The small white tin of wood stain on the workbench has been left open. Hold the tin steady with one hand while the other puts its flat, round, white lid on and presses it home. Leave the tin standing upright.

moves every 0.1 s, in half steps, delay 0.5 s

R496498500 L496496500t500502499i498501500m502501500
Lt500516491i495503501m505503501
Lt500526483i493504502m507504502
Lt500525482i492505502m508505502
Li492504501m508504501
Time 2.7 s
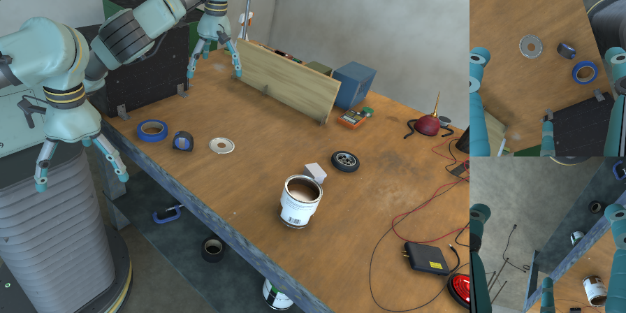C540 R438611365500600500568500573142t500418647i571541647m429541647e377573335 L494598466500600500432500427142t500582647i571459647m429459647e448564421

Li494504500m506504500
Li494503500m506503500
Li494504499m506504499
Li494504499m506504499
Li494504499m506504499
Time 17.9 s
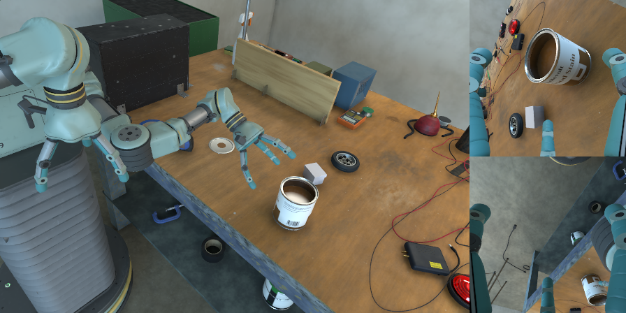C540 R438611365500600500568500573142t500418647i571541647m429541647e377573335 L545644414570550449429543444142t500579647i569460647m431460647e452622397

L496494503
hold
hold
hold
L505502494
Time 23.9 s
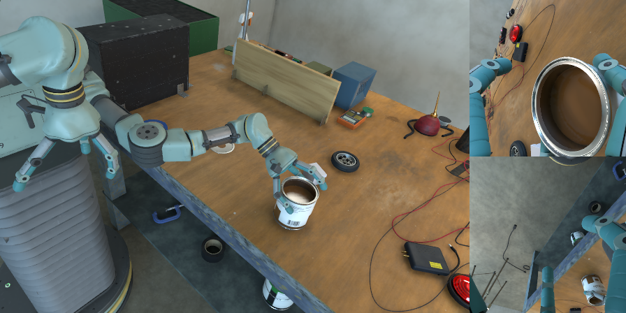C540 R438611365500600500568500573132t500388626i548528647m452528647e377573335 L568651397570550449429544444112t500568646i550471647m443466646e459625404

Lt500487501i501500500m517515500
Lt500492501i513493502m508515500
Lt500494501i515491502m505513501
Lt500487501i502499500m515517500
L496492500t500474500i482510496m533524496
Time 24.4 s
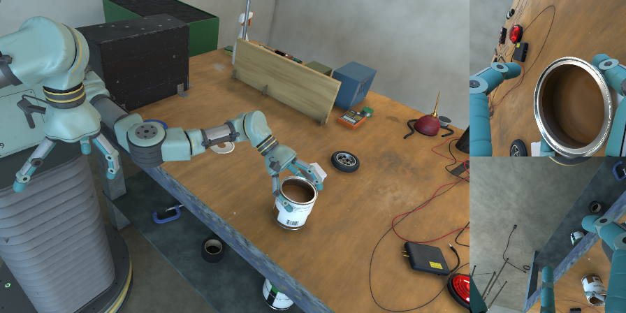C540 R438611365500600500568500573132t500388626i548528647m452528647e377573335 L567650398570550449429543444098t500566647i535479647m447466647e459624404

L496492498t500464498i469518491m546529490
L498490499m546530489
Lt500457493i480511490m548538483
L497488501t500457493i491505495m541543483
L495486502i497502499m538545484
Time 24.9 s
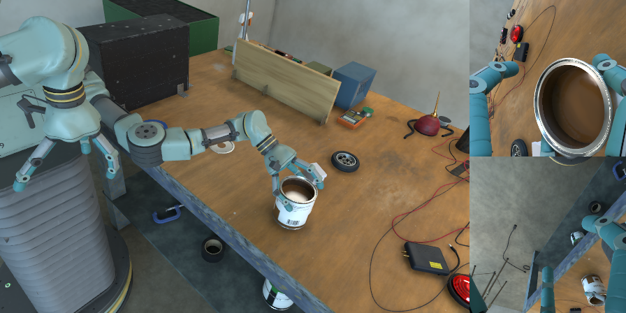C540 R438611365500600500568500573132t500388626i548528647m452528647e377573335 L567649398570549449429543444105t500568647i542476648m444467647e459624404

L495482502i502499502m537548484
L495482502
L496482500m536549484
hold
L495484502i499500500m535550484
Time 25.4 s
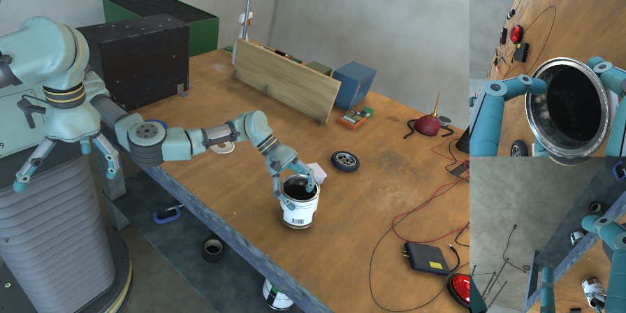C540 R438611365500600500568500573132t500388626i548528647m452528647e377573335 L567649397570550449429543444071t500560646i508495636m456458646e459624404

hold
hold
L492492503502500501500m534551484
L493492501
hold
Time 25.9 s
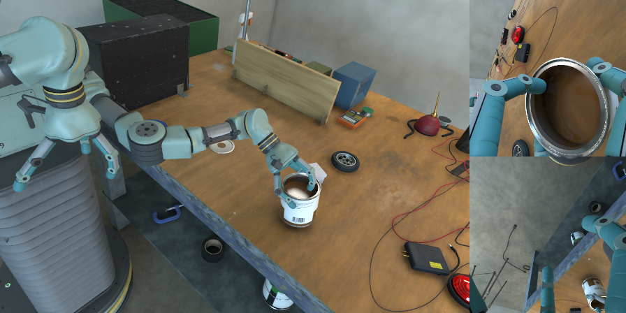C540 R438611365500600500568500573132t500388626i548528647m452528647e377573335 L568647397570550449429543444072t500560646i510494638m456458646e459623404

Lm533552484
hold
hold
L493490501
Lm534552484
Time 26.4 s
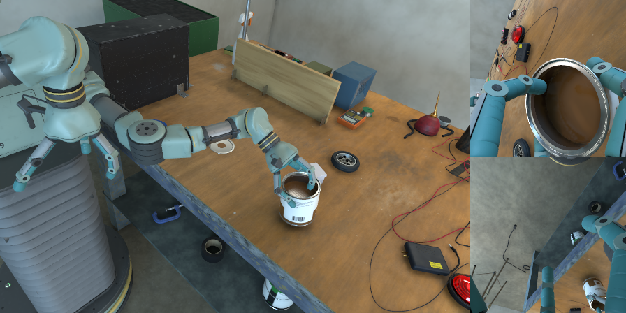C540 R438611365500600500568500573132t500388626i548528647m452528647e377573335 L567647398570550449429543444072t500560646i509495638m455458646e459622404

hold
hold
Lt501461493m534552484
Le504482502
Le499458502
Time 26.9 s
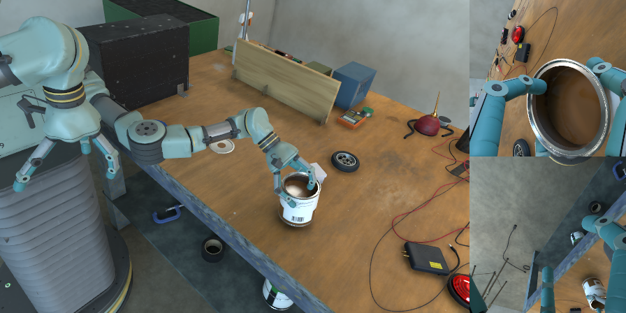C540 R438611365500600500568500573132t500388626i548528647m452528647e377573335 L567647397570550449429543444072t500560646i509495638m453459646e459622404

Le502438505
Le503436508
L493490501e502434513
Le507436517
Le509436523
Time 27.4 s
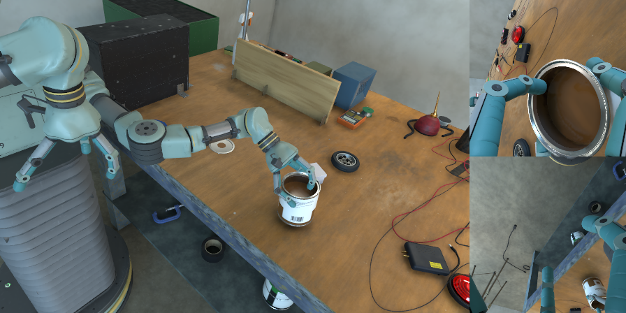C540 R438611365500600500568500573132t500388626i548528647m452528647e377573335 L567647397570550449429543444073t500559646i509495638m451460646e459622404

Le508438527
Le511442531
Le510448532
L491490500
L488490501e504480513
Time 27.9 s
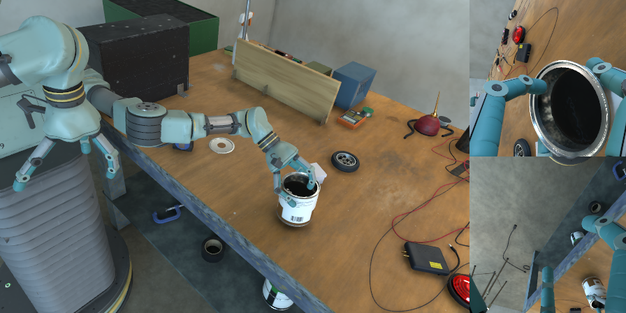C540 R438611365500600500568500573132t500388626i548528647m452528647e377573335 L567647398570550449429543444074t500559646i509495638m448461646e459608405

L485492503m541549485
L478492507501500503500
L467492512503500504500
L453492516502500505500
L433490524503500506500
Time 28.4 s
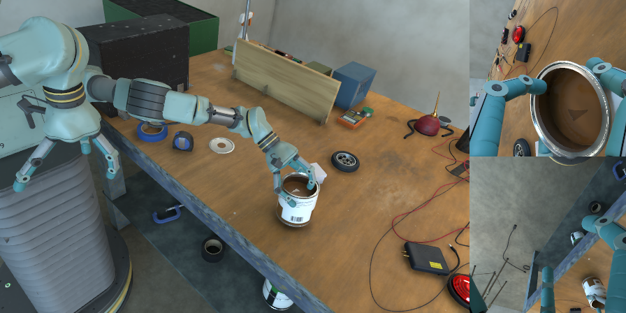C540 R438611365500600500568500573132t500388626i548528647m452528647e377573335 L567647398570550449429543444074t500559646i509495638m446462645e460595410

R493496501 L421490531503500508500
L411490532504500509500
L409492536504500509500
L407494535504500509500e465462489
L409494536504500509500e467462494
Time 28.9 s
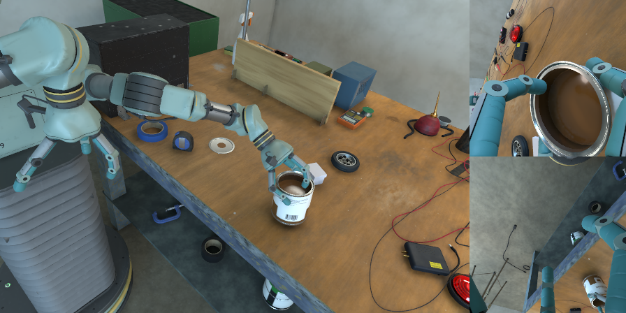C540 R438611365500600500568500573132t500388626i548528647m452528647e377573335 L563647399569551450428543445074t500559646i509495638m446462645e457592409

L407496535503500508500e469464495
L410496534503500508500m542549484e469468495
L414498532e473474495
L422498529e479480498
L436500523e485486499
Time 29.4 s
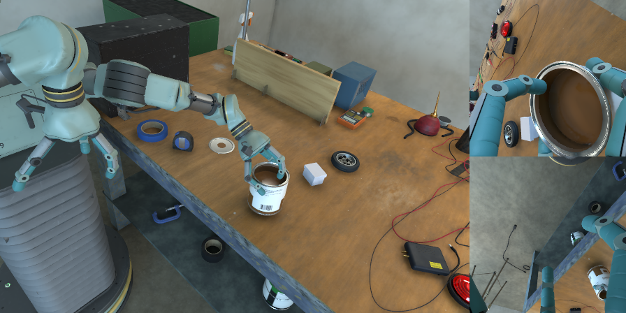C540 R437611365500600500568500573132t500388626i548528647m452528647e377573335 L545646406567556451426540445074t500559646i509495638m446462645e449583405

L450498519e490492502
L465498511e495496502
L476498508e497500501
L484496505
L488494505
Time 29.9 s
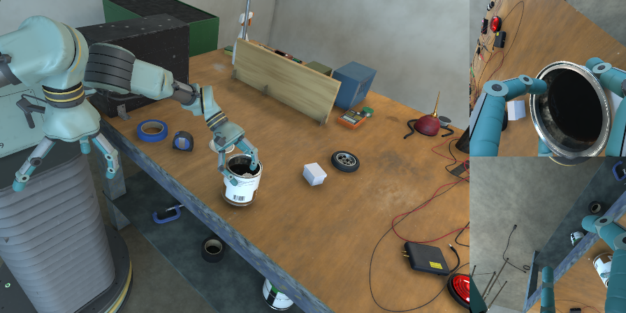C540 R437611365500600500568500573132t500388626i548528647m452528647e377573335 L527647413564559452425537446074t500559646i509495638m447462645e442576404

hold
hold
hold
L495494497504500500500
L492498494507500499500
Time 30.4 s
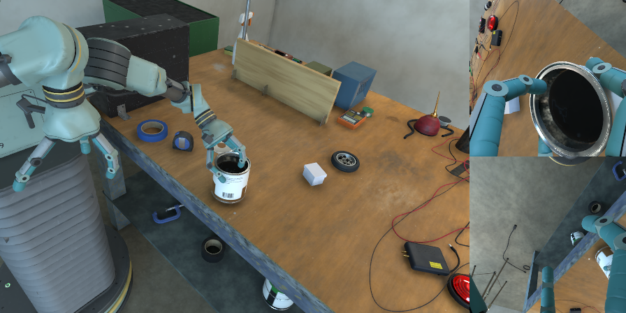C540 R438611365500600500568500573132t500388626i548528647m452528647e377573335 L520649416564560452425537446074t500559646i509495638m447462645e440574404

L491500491510502498500
L491502491508500497500
L494504495508500497500
L493504496
L496502500
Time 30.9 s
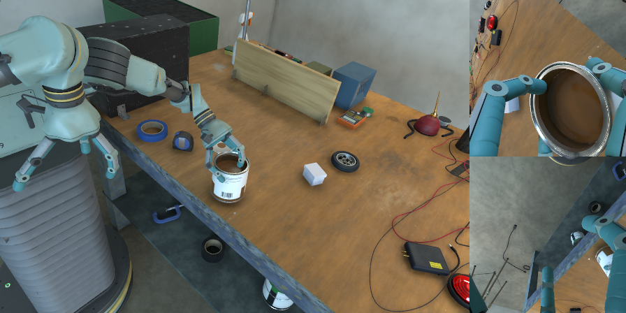C540 R438611365500600500568500573132t500388626i548528647m452528647e377573335 L520649416564560452425537446074t500559646i509495638m447462645e440574404

L496498500m543548484
hold
hold
L496498500501500498500t500482499m521522499
Lt500501500m500500501
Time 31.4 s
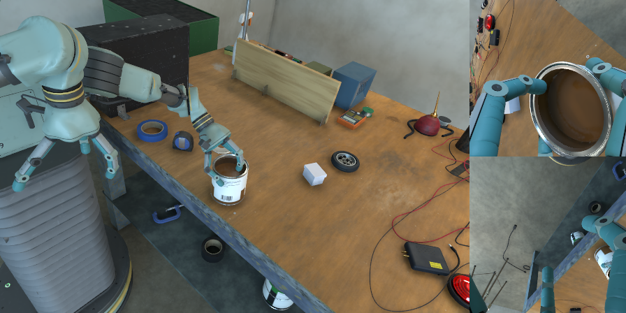C540 R437611365500600500568500573132t500388626i548528647m452528647e377573335 L519651414565561455425542448074t500559646i509495638m447462645e437577400

Lt500502500i501499500m499500500
Lt500503500i503498500m499500500
Lt500504500i504498501m499500500
Lt500506500i514492504m495500501
Lt500512501i527485508m489498502
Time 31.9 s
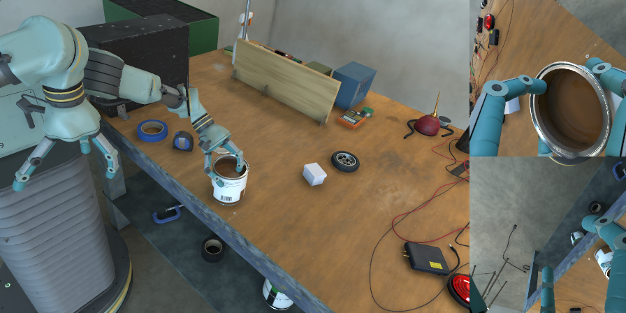C540 R437611365500600500568500573132t500388626i548528647m452528647e377573335 L519651414565561455425542448074t500559646i509495638m446461645e437577400

Lt500519501i540477509m486498501
Lt500511501i543475505m489500500
Lt500505500i531483501m494504500
Lt500502500m498506501
Li510495498m501505502
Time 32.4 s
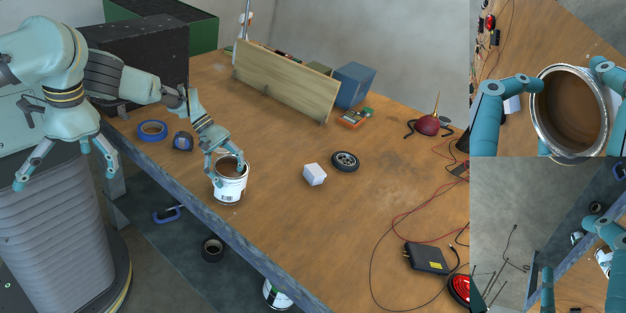C540 R437611365500600500568500573132t500388626i548528647m452528647e377573335 L519651414566561455426542448086t500564646i514491639m441458645e437578399

Lt500503499m503505502
L496498498t500501500m505505503
Re495490504 Lt500499500m505504502
Re487472511 Lm505503502
Re479458518 Lm505502502
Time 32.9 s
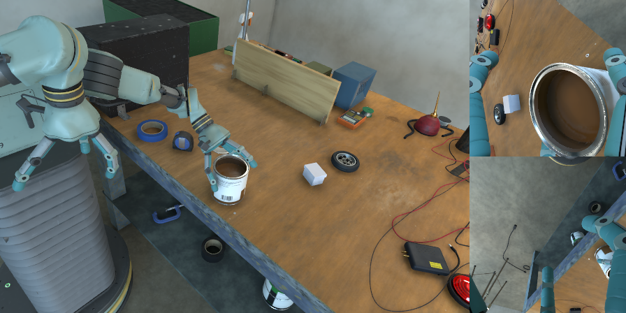C540 R437611365500600500568500573132t500388626i548528647m452528647e377573335 L519651415566561456426542448142t500581647i565463648m423457645e437578399

Re477450526 Lm505502502
Re477450531
Re479450536
Re481452542 Lm504501501
Re482452547
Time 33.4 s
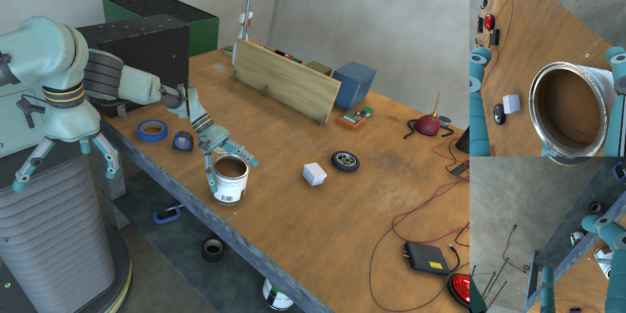C540 R437611365500600500568500573132t500388626i548528647m452528647e376571336 L519651415566561456425543449142t500582647i571460647m426460646e437578399

Re485454551
R496498500e487458554
Re492462559 Lm502501501
Re494466564 Lm501501501
Re498470564 Lm501501501
